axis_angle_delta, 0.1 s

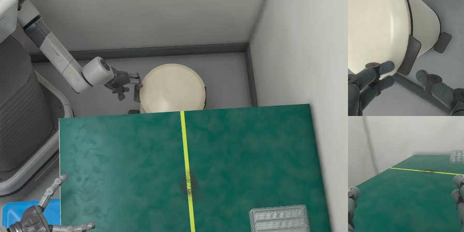R 582 -84 842, 31 95 -7, 95 -31 -3, 126, tips 0 -75 146, 12 74 147, -12 74 147. L 343 392 396, 27 40 -88, -48 -73 -48, 29, tips 0 22 144, 12 -24 146, -12 -23 146. Camera 914 -200 2364, -18 29 -94, 76 65 5

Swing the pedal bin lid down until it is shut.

right position: 0.0 0.0 0.0; rotation: -0.36 -0.93 -0.08 0.1
left position: 0.5 -1.4 3.9; rotation: -0.69 0.59 0.43 0.1; gripper: 11.4; thumb: 0.0 4.9 0.3; index: 0.0 -4.8 0.1; middle: 0.0 -4.4 0.2
